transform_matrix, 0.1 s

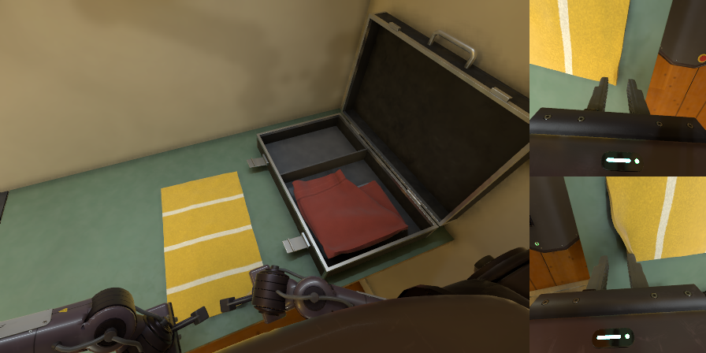R 284 -81 49, 23 0 -97, 97 1 23, 27. L 283 145 49, 23 0 -97, -97 -1 -23, 28. Base. Head -20 52. Camera 123 -25 761, 58 -21 -79, -34 -94 0
right matrix: -0.011 0.973 0.229 0.284 1.000 0.011 0.002 -0.081 0.000 0.229 -0.973 0.049; gripper: 0.027
left matrix: 0.013 -0.973 0.232 0.283 -1.000 -0.014 0.000 0.145 0.003 -0.232 -0.973 0.049; gripper: 0.028
base: 0.000 0.000 0.000
head: -0.350 0.908

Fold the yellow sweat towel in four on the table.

right matrix: -0.011 0.981 0.193 0.298 1.000 0.010 0.006 -0.083 0.004 0.193 -0.981 0.070
left matrix: 0.013 -0.981 0.196 0.296 -1.000 -0.013 0.003 0.143 -0.001 -0.196 -0.981 0.070
